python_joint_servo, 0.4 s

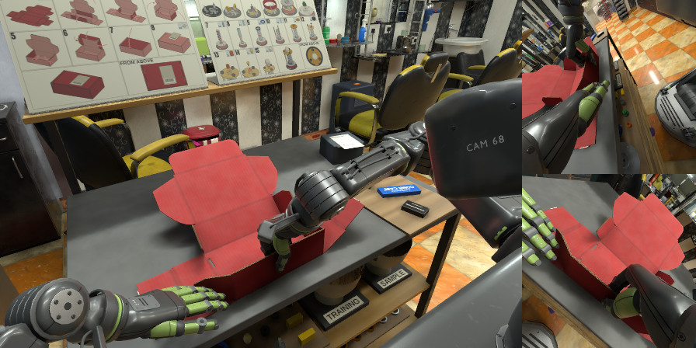R joints 102 20 -89 119 70 -88 90, 395 16 900, -9 0 -100, 98 18 -9, 0, tips 15 40 124, 19 53 124, 5 51 124, -13 49 121, -28 51 110. L joints 106 83 -102 123 122 -62 -41, 338 245 877, -5 -8 -100, -27 96 -6, 29, tips 56 -104 74, 27 -143 97, 5 -153 102, -17 -144 97, -39 -123 85. Torso joints 285. Base. Camera 11 252 1366, 77 -41 -49, -49 -87 -3
right.servo_j([1.772, 0.355, -1.554, 2.080, 1.220, -1.530, 1.564])
right.gripper.move(0.000)
right.move_thumb(0.015, 0.040, 0.124)
right.move_index(0.019, 0.053, 0.124)
right.move_middle(0.005, 0.051, 0.124)
right.move_ring(-0.013, 0.049, 0.121)
right.move_little(-0.028, 0.051, 0.110)
left.servo_j([1.846, 1.457, -1.785, 2.143, 2.121, -1.077, -0.712])
left.gripper.move(0.029)
left.move_thumb(0.056, -0.104, 0.074)
left.move_index(0.027, -0.143, 0.097)
left.move_middle(0.005, -0.153, 0.102)
left.move_ring(-0.017, -0.144, 0.097)
left.move_little(-0.039, -0.123, 0.085)
torso.move(0.285)
base.move(0.000, 0.000, 0.000)

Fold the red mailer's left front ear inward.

right.servo_j([1.768, 0.353, -1.566, 2.082, 1.213, -1.527, 1.571])
right.move_thumb(0.017, 0.068, 0.111)
right.move_index(0.020, 0.041, 0.119)
right.move_middle(0.005, 0.044, 0.120)
right.move_ring(-0.012, 0.045, 0.119)
right.move_little(-0.028, 0.052, 0.110)
left.servo_j([1.901, 1.241, -1.881, 1.949, 2.265, -1.084, -0.510])
left.gripper.move(0.030)
left.move_thumb(0.056, -0.104, 0.075)
left.move_middle(0.004, -0.154, 0.101)
left.move_little(-0.040, -0.123, 0.085)
